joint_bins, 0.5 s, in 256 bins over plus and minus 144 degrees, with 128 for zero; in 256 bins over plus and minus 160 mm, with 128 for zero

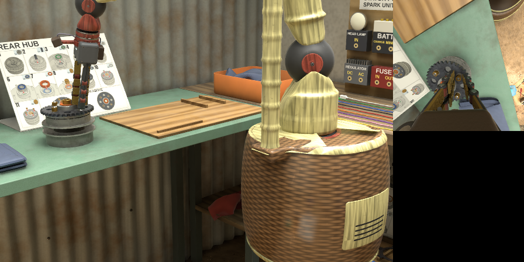R joints -50 10 31 84 -9 43 161, 461 472 968, 21 8 -97, -95 25 -19, 21. Torso joints 155. Base. Camera -975 1071 1306, 79 -55 -27, -57 -82 -1

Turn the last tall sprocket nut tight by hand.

128 128 126 129 128 128 80 41 128 128 128 128
